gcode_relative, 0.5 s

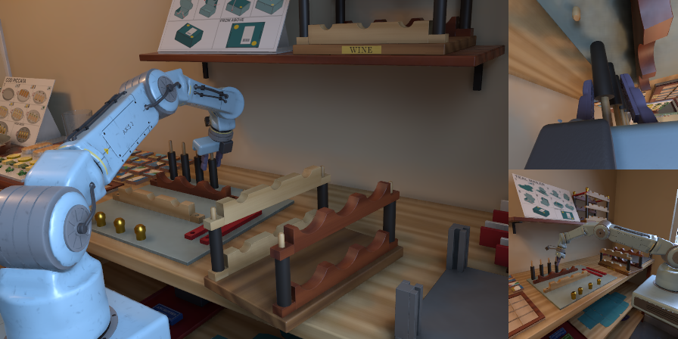R 745 297 83, 9 36 -93, -97 25 0, 35. Camera -258 -655 492, 74 60 -30, 61 -79 -6

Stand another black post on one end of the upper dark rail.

G91 G1 X0.0 Y0.1 Z0.5 A0.0 B0.0 C0.0 S0.3
